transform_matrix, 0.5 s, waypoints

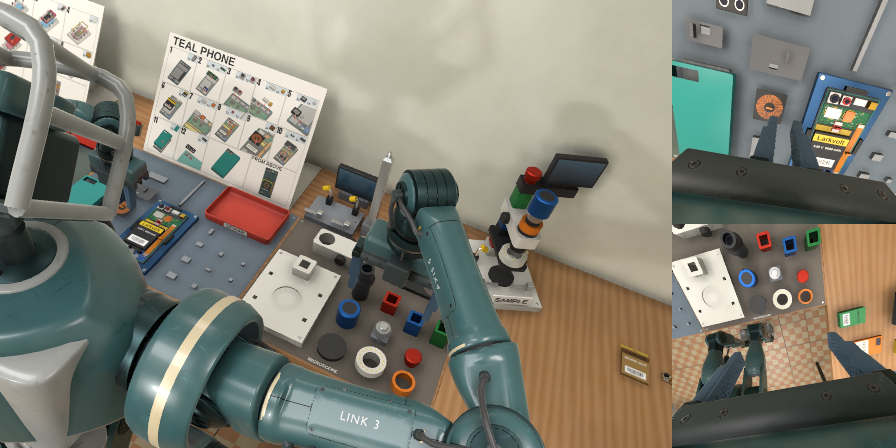R 309 -367 1052, 0 0 -100, 0 -100 0, 110. L 436 256 831, 0 0 -100, -1 -100 0, 19. Base. Camera -194 -404 1675, 68 19 -71, 40 -91 14
right matrix: 1.000 0.001 0.001 0.309 0.001 -1.000 0.000 -0.367 0.001 0.000 -1.000 1.052; gripper: 0.110
left matrix: 1.000 -0.005 0.001 0.436 -0.005 -1.000 -0.003 0.256 0.001 0.003 -1.000 0.831; gripper: 0.019
base: 0.000 0.000 0.000

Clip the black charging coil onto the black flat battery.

right matrix: 1.000 0.000 0.000 0.309 0.000 -1.000 0.000 -0.368 0.000 0.000 -1.000 1.052
left matrix: 1.000 -0.005 0.001 0.444 -0.005 -1.000 0.002 0.279 0.001 -0.002 -1.000 0.823
